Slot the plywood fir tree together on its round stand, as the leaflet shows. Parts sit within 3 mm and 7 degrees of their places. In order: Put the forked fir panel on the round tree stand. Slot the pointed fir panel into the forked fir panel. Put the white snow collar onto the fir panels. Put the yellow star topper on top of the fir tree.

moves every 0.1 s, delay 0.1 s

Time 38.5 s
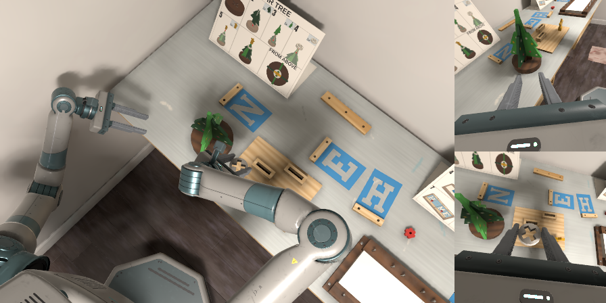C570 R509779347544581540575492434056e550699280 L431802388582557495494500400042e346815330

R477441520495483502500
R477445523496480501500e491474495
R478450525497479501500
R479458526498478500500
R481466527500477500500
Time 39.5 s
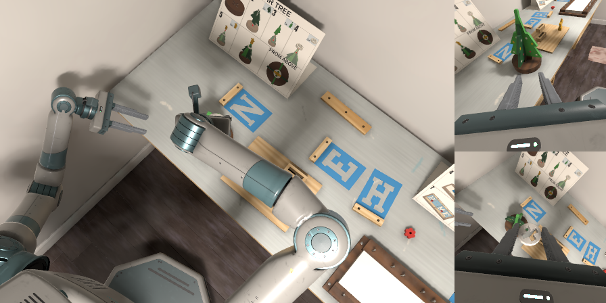C570 R491744369514584552599490489056e545687278 L431802388582557495494500400042e346815330

R489513524508478503500
R490520523509479504500e516534499
R491525523509480505500
R492531522510480506500
R493537520510480507500
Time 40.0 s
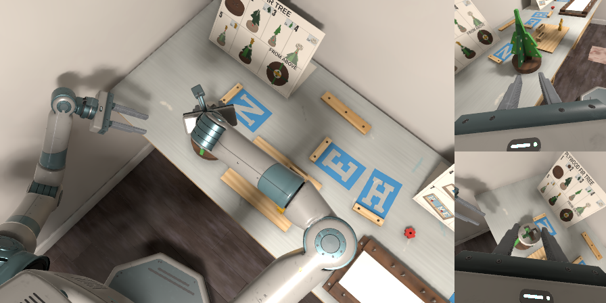C570 R487751380492578562598494520056e551699277 L431802388582557495494500400042e346815330

R493544519510481507500
R494547517510483508500
R496543513508487507500e509547496
R497535508506491505500e505534497
R498520503
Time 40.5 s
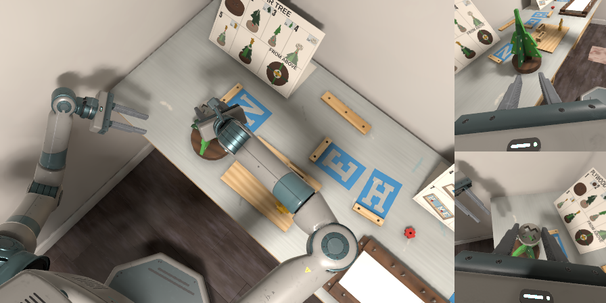C570 R484769389467567566589499545056e557722276 L431802388582557495494500400042e346815330

R499510500
hold
hold
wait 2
R499500498501500501500
R499501498502500501500
